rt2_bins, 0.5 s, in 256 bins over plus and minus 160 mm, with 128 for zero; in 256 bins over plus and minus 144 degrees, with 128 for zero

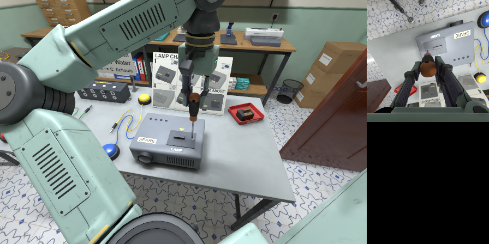R 523 -225 289, 0 1 -100, 78 62 1, 32. Base. Head -27 45. Camera 229 -37 541, 63 -32 -71, -45 -89 0

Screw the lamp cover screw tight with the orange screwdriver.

0 127 128 128 128 128 185 254 128 128 128 128 128
